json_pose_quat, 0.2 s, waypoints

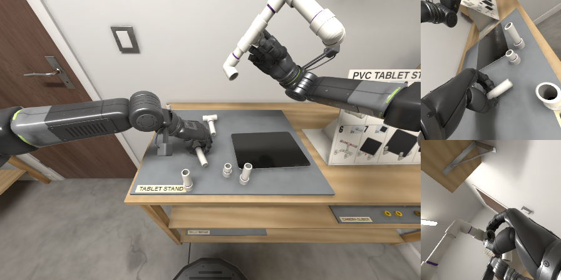R 564 -111 346, -61 69 40, 79 47 39, 19, tips 16 29 124, 23 62 125, 7 64 124, -11 43 56, -22 42 51. L 485 40 39, 12 -1 -99, -35 94 -5, 15, tips 15 -33 124, 23 -63 125, 7 -62 124, -10 -43 56, -22 -42 51. Base. Head 0 35. Camera 170 0 408, 71 0 -71, 0 -100 0
{"right": {"position": [0.564, -0.111, 0.346], "rotation": [0.669, -0.110, -0.536, -0.503], "gripper": 0.019, "thumb": [0.016, 0.029, 0.124], "index": [0.023, 0.062, 0.125], "middle": [0.007, 0.064, 0.124], "ring": [-0.011, 0.043, 0.056], "little": [-0.022, 0.042, 0.051]}, "left": {"position": [0.485, 0.040, 0.039], "rotation": [0.056, -0.178, 0.982, -0.015], "gripper": 0.015, "thumb": [0.015, -0.033, 0.124], "index": [0.023, -0.063, 0.125], "middle": [0.007, -0.062, 0.124], "ring": [-0.010, -0.043, 0.056], "little": [-0.022, -0.042, 0.051]}, "base": [0.000, 0.000, 0.000], "head": [0.000, 0.610]}

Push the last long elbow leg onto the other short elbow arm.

{"right": {"position": [0.564, -0.112, 0.346], "rotation": [0.670, -0.110, -0.535, -0.503], "gripper": 0.004, "thumb": [0.020, 0.055, 0.114], "index": [0.021, 0.051, 0.121], "middle": [0.007, 0.053, 0.120]}, "left": {"position": [0.484, 0.040, 0.034], "gripper": 0.001, "thumb": [0.017, -0.055, 0.116], "index": [0.022, -0.053, 0.122], "middle": [0.006, -0.050, 0.119], "little": [-0.021, -0.041, 0.052]}, "head": [-0.002, 0.611]}
